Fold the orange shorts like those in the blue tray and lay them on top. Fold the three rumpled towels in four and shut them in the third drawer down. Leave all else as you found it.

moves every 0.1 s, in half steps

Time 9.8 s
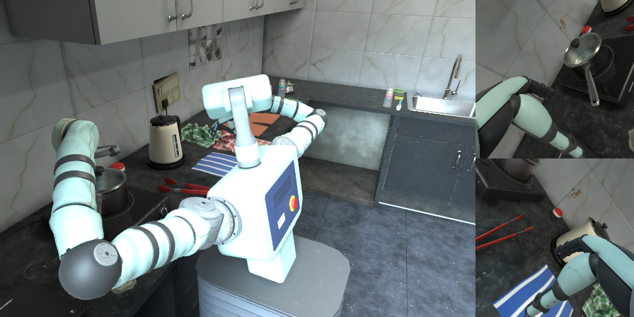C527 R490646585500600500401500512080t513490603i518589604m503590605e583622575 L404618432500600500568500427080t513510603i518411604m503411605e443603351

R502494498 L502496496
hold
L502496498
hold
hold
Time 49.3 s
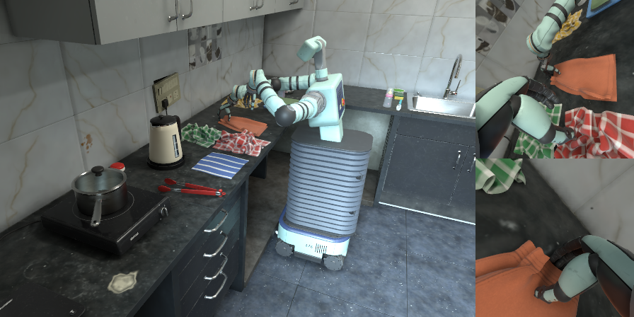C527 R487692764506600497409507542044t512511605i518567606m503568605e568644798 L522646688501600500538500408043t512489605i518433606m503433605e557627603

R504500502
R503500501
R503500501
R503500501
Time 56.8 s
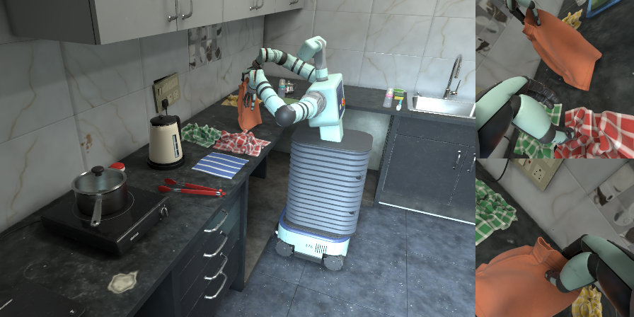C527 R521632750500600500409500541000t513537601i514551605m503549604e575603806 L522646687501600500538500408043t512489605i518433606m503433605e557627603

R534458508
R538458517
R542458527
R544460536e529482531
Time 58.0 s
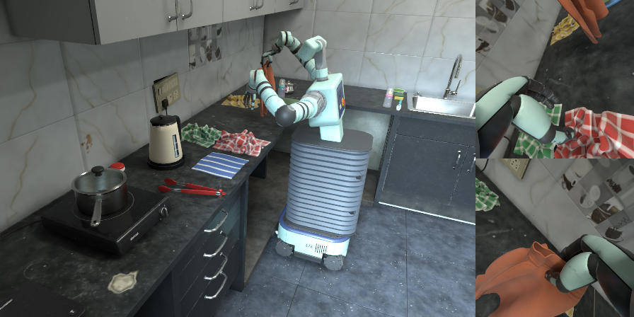C527 R550613778499600500409499541000t513537601i514551605m503549604e604591830 L522646688501600500538500408043t512489605i518433606m503433605e557627603

R546496558
R549496561e558522543
R552496566
R553498571
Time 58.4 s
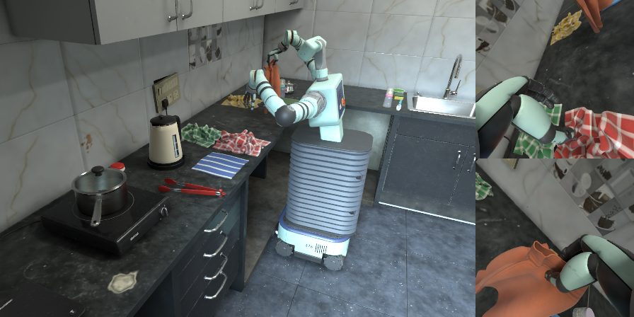C527 R561613791499600500409499541000t513537601i514551605m503549604e618595840 L521646688501600500538500408043t512489605i518433606m503433605e557628603

R554498572
R555496574
R553496575
R552496573
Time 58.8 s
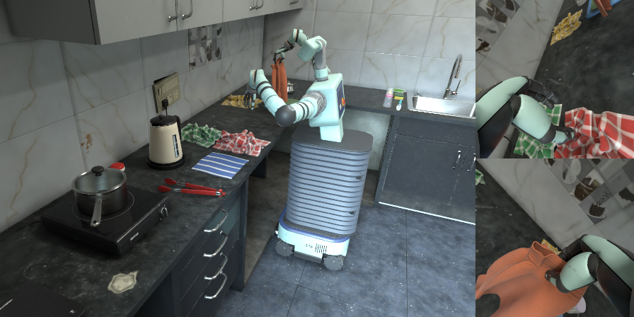C527 R573613808499600500409500541000t513537601i514551605m503549604e639601846 L522646688501600500538500408043t512489605i518433606m503433605e557627603

R552496573
R550496570
R546496568
R544496565
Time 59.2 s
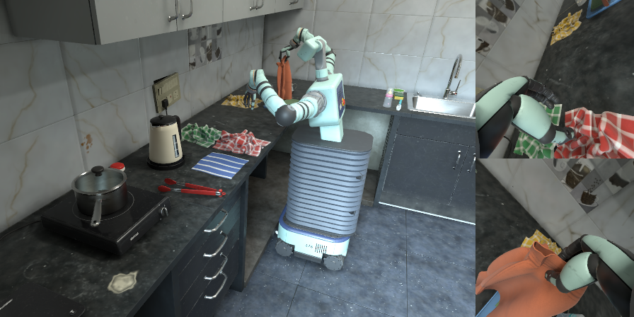C527 R583613823500600500409500541000t513537601i514551605m503549604e661604844 L522646688501600500538500408043t512489605i518433606m503433605e557627603

R540498560
R536498553
R533496548
R528496544
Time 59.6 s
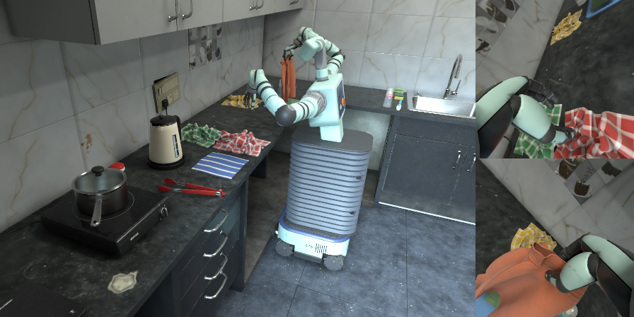C527 R591613835500600500409500541000t513537601i514551605m503549604e675605838 L522646688501600500538500408043t512489605i518433606m503433605e557627603

R525498541
R526498538
R525498536
R524500535
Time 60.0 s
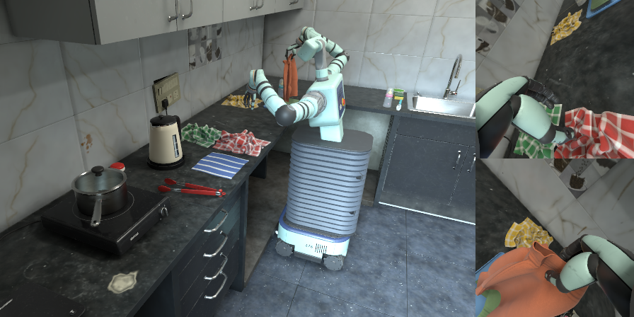C527 R596614844500600500409500541000t513537601i514551605m503549604e681606835 L522646688500600500538500408043t512489605i518433606m503433605e557627603

R521500531
R519500531
R517500529
R518502526
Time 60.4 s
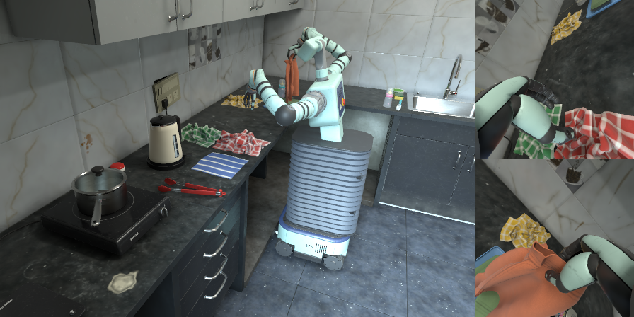C527 R600615851500600500409500541000t513537601i514551605m503549604e684607833 L522646688501600500538500408043t512489605i518433606m503433605e557627603

R516502523
R513502520e503508501
R513502515e501508502
R508500509
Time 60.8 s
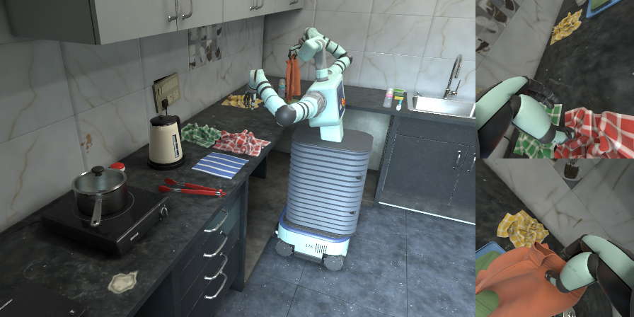C527 R603616855500600500409500541000t513537601i514551605m503549604e686608832 L522646688500600500538499408043t512489605i518433606m503433605e557627603

hold
hold
hold
hold
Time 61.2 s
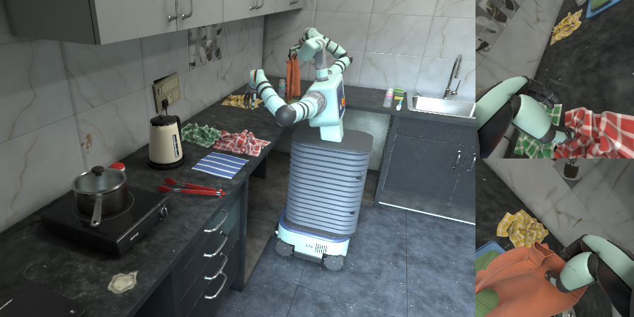C527 R603616856500600500409500541000t513537601i514551605m503549604e686608832 L522646688500600500538500408043t512489605i518433606m503433605e557627603

hold
R499496496
hold
hold
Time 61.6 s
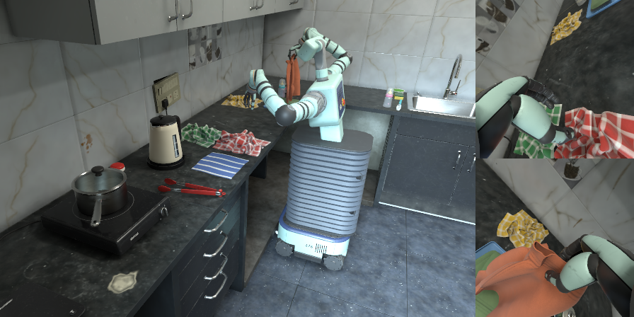C527 R602616855500600500409500541000t513537601i514551605m503549604e686608832 L522646688500600500538500408043t512489605i518433606m503433605e557627603

hold
hold
hold
hold
hold
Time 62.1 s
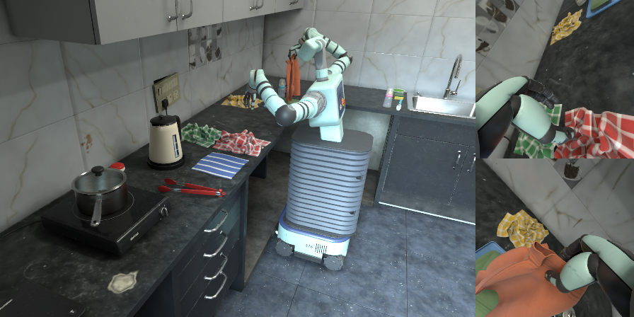C527 R602616855500600500409500541000t513537601i514551605m503549604e686608832 L522646688500600500538500408043t512489605i518433606m503433605e557627603

hold
hold
R508498487
R515498475
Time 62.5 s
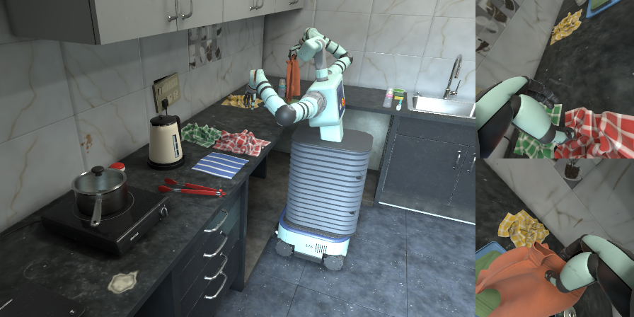C527 R603616853500600500409500542000t513537601i514551605m503549604e687608831 L522646688501600500538499408043t512489605i518433606m503433605e557627603

R515496473
R510496476
R506500484
R503502491
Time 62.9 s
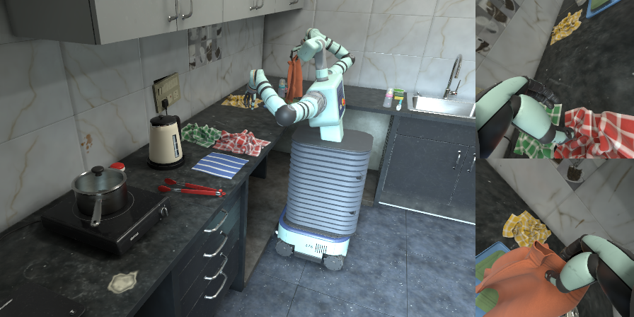C527 R605616849500600501409500542000t513537601i514551605m503549604e689609829 L522646688500600500538500408043t512489605i518433606m503433605e557627603

R498502497
R492504503
R486508507
R479512512
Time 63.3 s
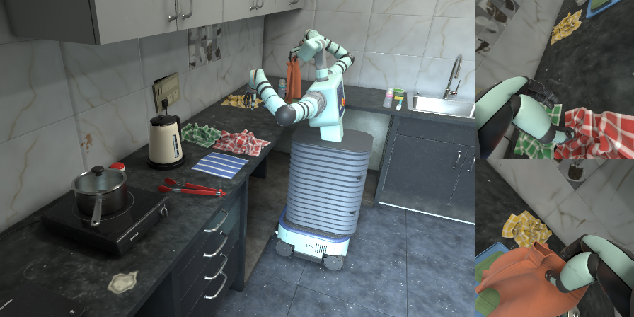C527 R602619850500600500409500541000t513537601i514551605m503549604e688608830 L522646688500600500538500408043t512489605i518433606m503433605e557627603

R474516515
R472518516
R472518516
R472520516
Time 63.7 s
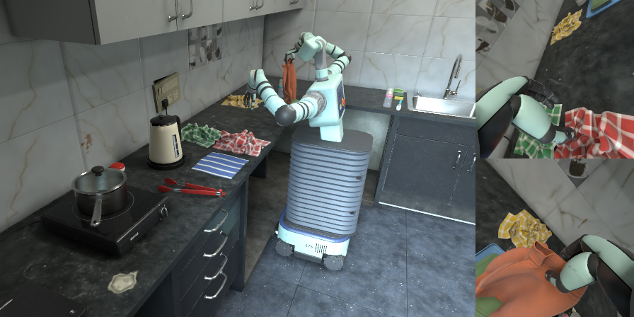C527 R596623854500600500409500541000t513537601i514551605m503549604e684608833 L522646688500600500538500408043t512489605i518433606m503433605e557627603

R472522516
R474524515
R474526515
R472528516
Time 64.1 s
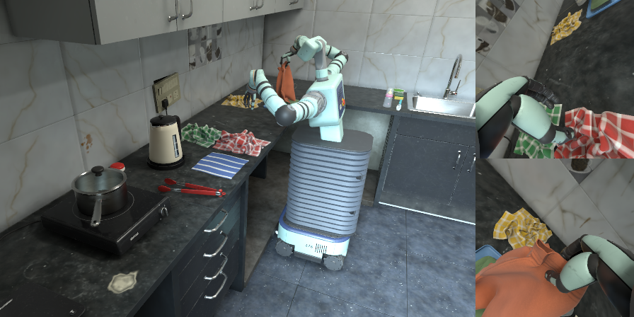C527 R589630858500600500409500541000t513537601i514551605m503549604e680607836 L522646688500600500538500408043t512489605i518433606m503433605e557627603

R471532517
R472532516
R475530517
R476528514
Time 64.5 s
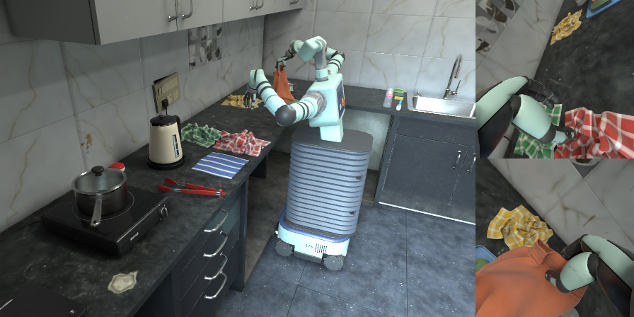C527 R582638863500600500409500541000t513537601i514551605m503549604e675607839 L522646688500600500538500408043t512489605i518433606m503433605e557627603

R479528512
R482526512
R482526512
R481526511
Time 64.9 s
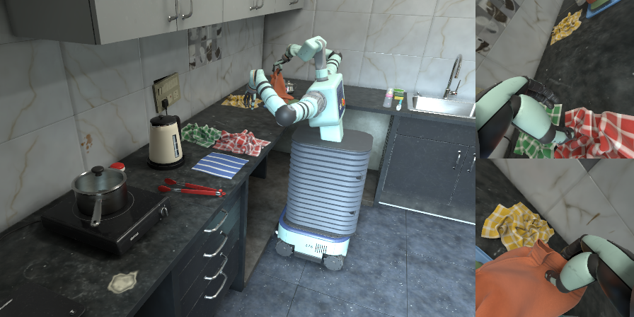C527 R578644866500600500409500541000t513537601i514551605m503549604e671607841 L522646688500600500538500408043t512489605i518433606m503433605e557627603

R482524510
R482522510
R484524508
R487524509
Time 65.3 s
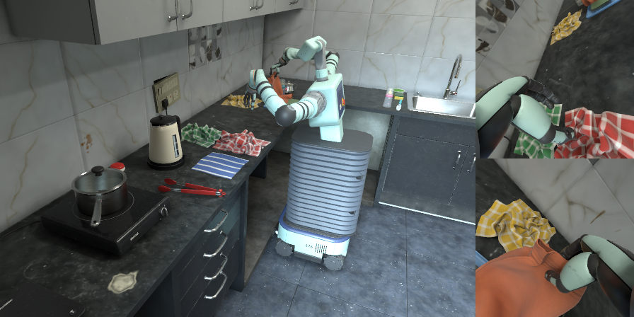C527 R573651868500600500409500541000t513537601i514551605m503549604e667608843 L522646688500600500538500408043t512489605i518433606m503433605e557627603

R487522509
R488520508
R494512502
hold
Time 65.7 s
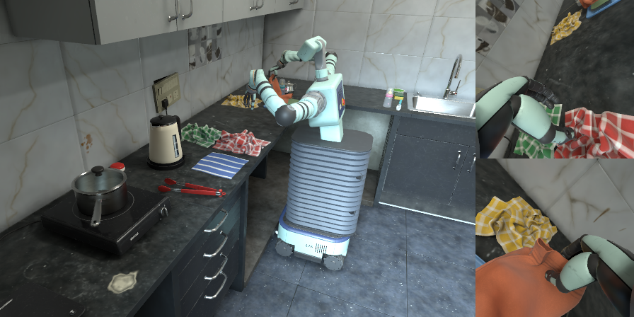C527 R571655870500600500409500541000t513537601i514551605m503549604e665609844 L522646688500600500538499408043t512489605i518433606m503433605e557627603

hold
hold
hold
R518472490498500501500
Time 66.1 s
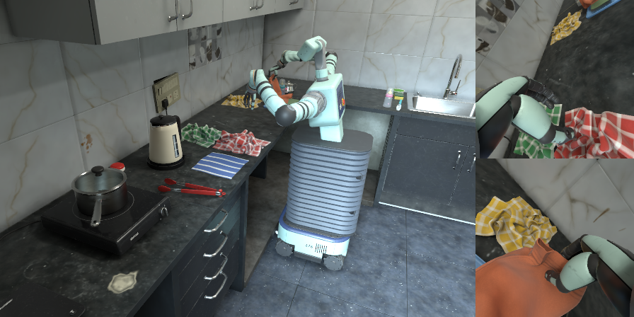C527 R572654869500600500409500541000t513537601i514551605m503549604e665609844 L522646688501600500538499408043t512489605i518433606m503433605e557627603

R531446481497500502500
R536438475495502503500
R538440477494502502500e527502489
R534444479496500501500
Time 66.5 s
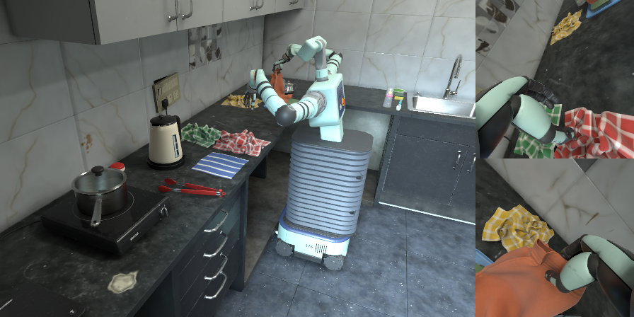C527 R579641864498600497409499542000t513537601i514551605m503549604e672608841 L522646688500600500538500408043t512489605i518433606m503433605e557627603

R533448480496500501500
R531452479494502502500
R531456479
R531460479496500501500
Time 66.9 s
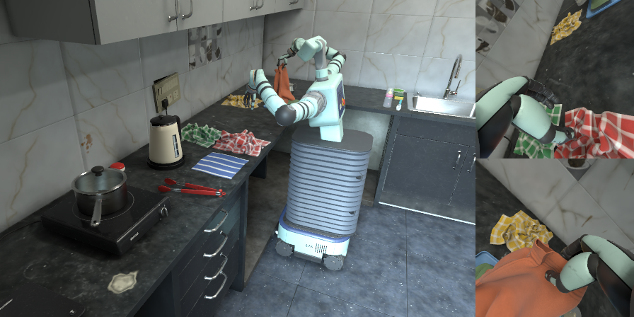C527 R586632860497600494410500543000t513537601i514551605m503549604e677608838 L522646688501600500538499408043t512489605i518433606m503433605e557627603

R531464479494502502500
R530466480493502504500
R530466480
R530466480494500502500
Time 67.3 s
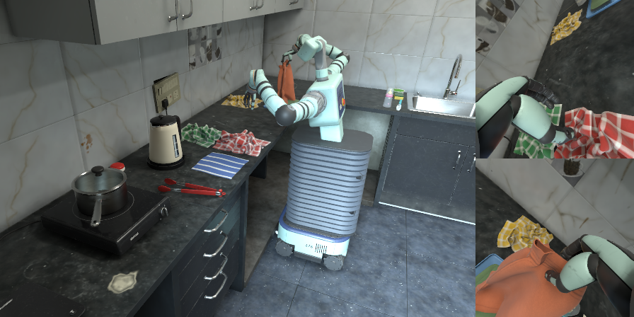C527 R592625855494599490410499544000t513537601i514551605m503549604e682608835 L522646688501600500538499408043t512489605i518433606m503433605e557627603

R528468481492502503500
R526472482494502502500
R528474481494502502500e510506493
R527476479494502502500
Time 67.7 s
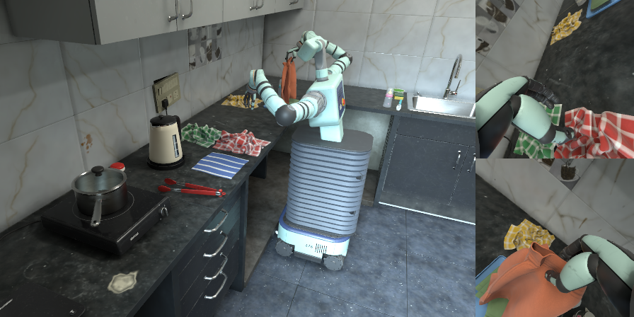C527 R598619851492599485411500545000t513537601i514551605m503549604e686609832 L522646688501600500538499408043t512489605i518433606m503433605e557627603

R525478480494500502500
R525480480494500502500
R524484482495502503500
R515490490
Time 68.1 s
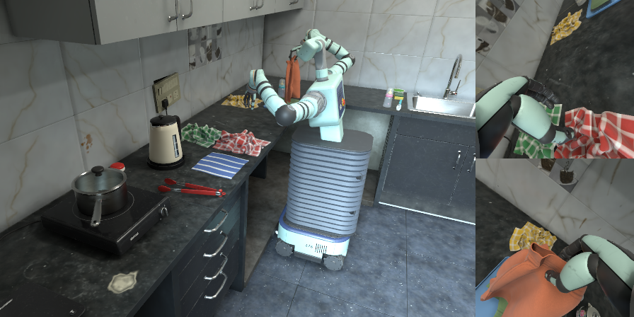C527 R603616847490598482411499546000t513537601i514551605m503549604e690610829 L522646688500600500538500408043t512489605i518433606m503433605e557627603

hold
hold
hold
hold
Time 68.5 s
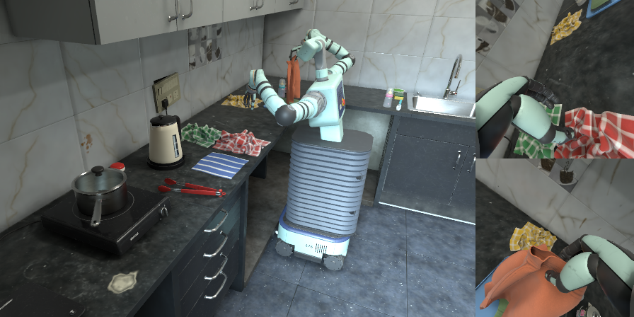C527 R603616847490598482411500546000t513537601i514551605m503549604e690610829 L522646688500600500538499408043t512489605i518433606m503433605e557627603

hold
hold
hold
hold
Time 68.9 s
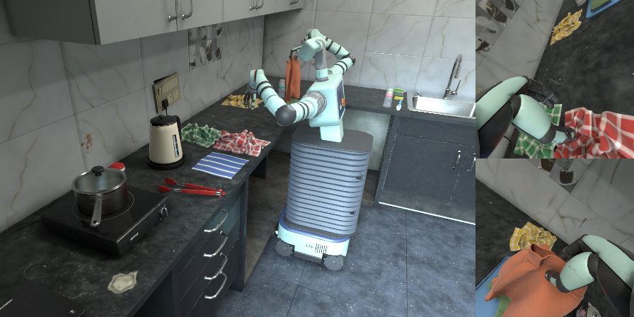C527 R603616847490598482411500546000t513537601i514552605m503549604e690610829 L522646688500600500538500408043t512489605i518433606m503433605e557627603

hold
hold
hold
hold
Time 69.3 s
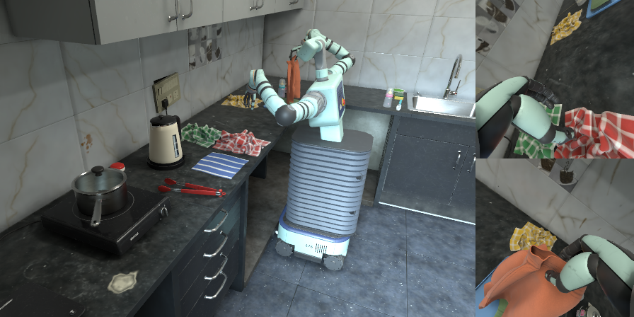C527 R603616847490598482411500546000t513537601i514551605m503549604e690610829 L522646688500600500538500408043t512489605i518433606m503433605e557627603

hold
hold
hold
hold
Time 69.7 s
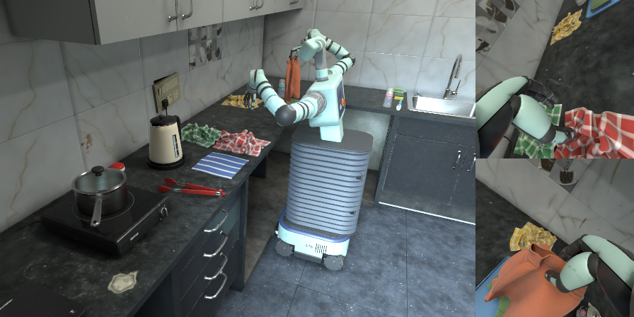C527 R603616847490598482411500546000t513537601i514552605m503549604e690610829 L522646688500600500538500408043t512489605i518433606m503433605e557627603

hold
hold
hold
hold
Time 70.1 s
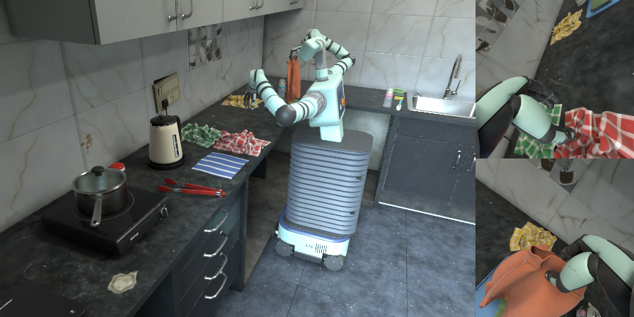C527 R603616847490598482411500546000t513537601i514551605m503549604e690610829 L522646688500600500538500408043t512489605i518433606m503433605e557627603

hold
hold
hold
hold
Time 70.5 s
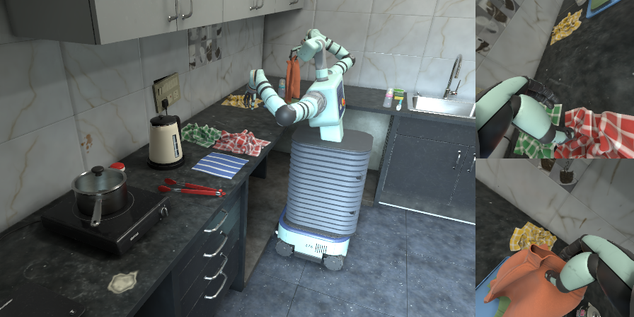C527 R603616847490598482411500546000t513537601i514552605m503549604e690610829 L522646688500600500538500408043t512489605i518433606m503433605e557627603

hold
hold
hold
hold
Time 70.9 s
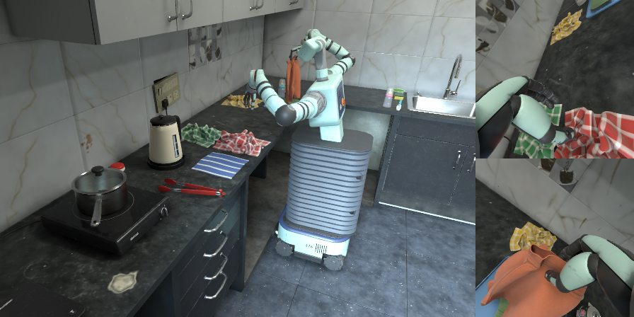C527 R603616847490598482411500546000t513537601i514551605m503549604e690610829 L522646688500600500538500408043t512489605i518433606m503433605e557627603

hold
hold
hold
hold
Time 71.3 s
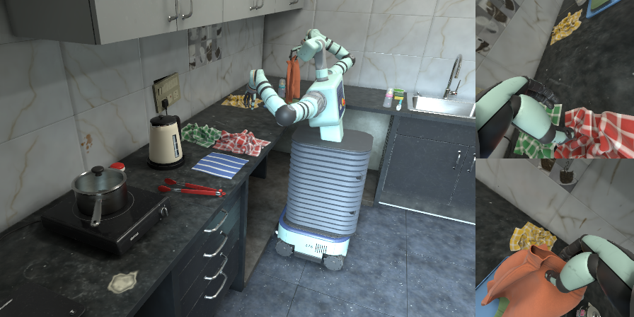C527 R603616847490598482411500546000t513537601i514552605m503549604e690610829 L522646688500600500538500408043t512489605i518433606m503433605e557627603

hold
hold
hold
hold
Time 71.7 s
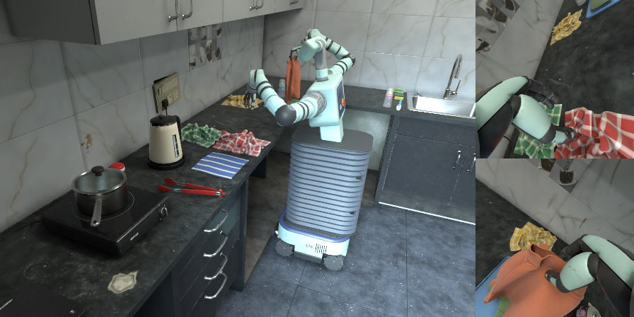C527 R603616847490598482411500546000t513537601i514552605m503549604e690610829 L522646688500600500538500408043t512489605i518433606m503433605e557627603

hold
hold
hold
hold
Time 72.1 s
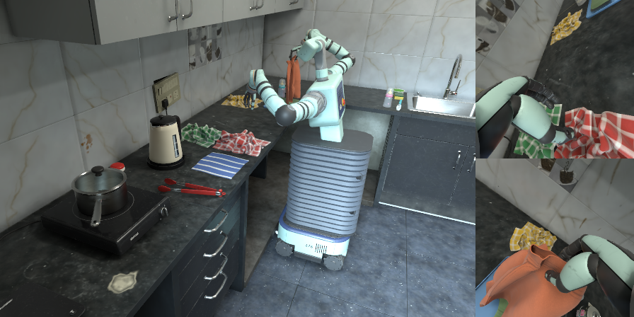C527 R603616847490598482411500546000t513537601i514552605m503549604e690610829 L522646688500600500538500408043t512489605i518433606m503433605e557627603

hold
hold
hold
hold
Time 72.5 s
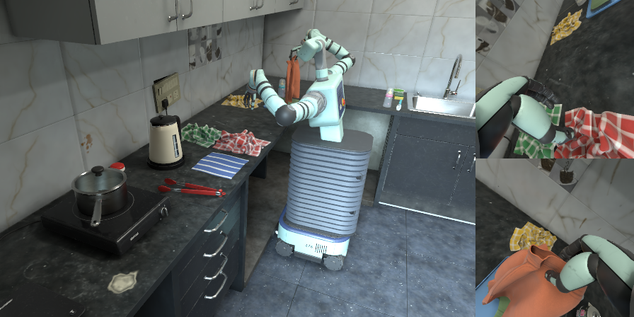C527 R603616847490598482411500546000t513537601i514552605m503549604e690610829 L522646688500600500538500408043t512489605i518433606m503433605e557627603

hold
hold
hold
hold
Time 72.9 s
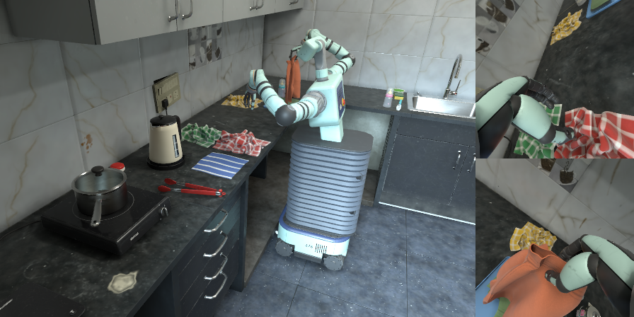C527 R603616847490598482411500546000t513537601i514552605m503549604e690610829 L522646688500600500538500408043t512489605i518433606m503433605e557627603

R498500487
R496504476499500498500
R496504476
R496506483
